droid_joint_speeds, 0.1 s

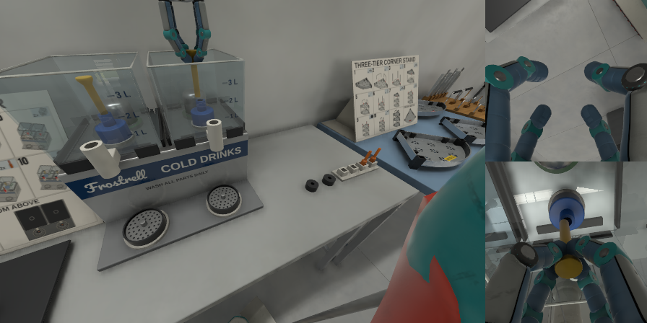R joints 82 51 -67 94 93 -95 -142, 487 -200 1060, -1 -1 -100, -93 -37 1, 7, tips 0 -7 123, 9 0 123, 0 13 123, -11 0 122. L joints 94 105 -122 135 -99 57 -45, 272 428 943, 1 0 -100, 0 -100 0, 45, tips 0 30 123, 29 0 123, 0 -29 123, -29 0 123. Torso joints 500. Base. Head -38 40. Camera 143 -52 1103, 60 -47 -64, -62 -79 0

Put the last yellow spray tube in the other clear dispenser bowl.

[0.04, -0.12, -0.07, -0.17, 0.04, -0.13, -0.04, 1.00, 0.000, 0.000, 0.000, 0.000, 0.000, 0.000, 0.000, 0.000, 0.000, 0.000, 0.000, 0.000, 0.00, 0.00, 0.00, -0.01, 0.00, 0.00, -0.01, 0.63, 0.000, 0.000, 0.000, 0.000, 0.000, 0.000, 0.000, 0.000, 0.000, 0.000, 0.000, 0.000, 0.000, 0.000, 0.000, 0.00, 0.00, 0.00]
